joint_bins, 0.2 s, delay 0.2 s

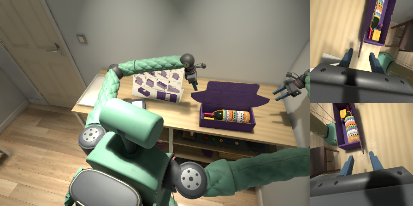R joints 105 62 -104 67 -49 97 -96, 828 -598 1056, -14 55 -82, 97 23 -1, 46. L joints 90 25 -76 105 -87 83 4, 717 -105 1085, 7 -34 -94, -97 -23 2, 49. Torso joints 604. Base. Camera -185 -260 1902, 60 32 -74, 40 -91 -7

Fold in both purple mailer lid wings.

125 129 125 136 128 119 130 94 123 126 124 127 122 124 128 92 130 128 128 128
